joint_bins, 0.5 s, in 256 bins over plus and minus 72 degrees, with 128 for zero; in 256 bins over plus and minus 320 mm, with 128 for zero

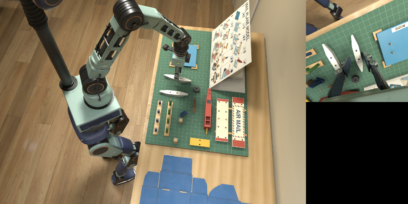R joints 9 26 9 115 -6 39 46, 465 -8 930, 0 0 -100, 67 75 0, 44. Torso joints 378. Base. Camera -35 -756 2176, 21 45 -87, 90 -44 -1

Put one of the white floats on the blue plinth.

127 131 127 127 127 126 129 81 128 128 128 128
